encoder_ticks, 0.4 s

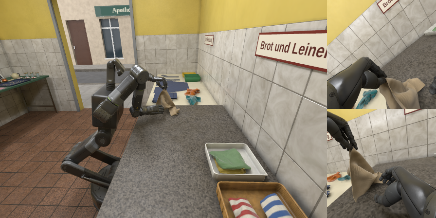R joints 146 -16 -139 141 -164 90 34, 402 76 58, 44 74 -51, 88 -26 39, 44, tips 15 17 124, 21 76 125, 4 77 125, -12 77 122, -28 79 109. L joints 130 64 -87 139 60 -72 71, 461 170 204, 49 -10 -87, -85 18 -50, 0, tips 15 -42 125, 22 -51 126, 6 -47 126, -12 -47 122, -28 -48 109. Torso joints 171. Base. Camera 421 -1137 604, 1 91 -41, 100 -3 -3
3708,1871,469,3654,186,3067,2438,44,15,17,124,21,76,125,4,77,125,-12,77,122,-28,79,109,3531,2776,1061,3630,2725,1225,2861,0,15,-42,125,22,-51,126,6,-47,126,-12,-47,122,-28,-48,109,171,0,0,2048

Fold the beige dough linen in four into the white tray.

3667,1895,540,3642,219,3074,2359,44,15,17,124,21,76,125,4,77,125,-12,77,121,-28,79,109,3532,2776,1062,3630,2727,1224,2861,0,20,-77,105,18,-29,115,6,-38,119,-12,-47,122,-28,-49,109,171,0,0,2048
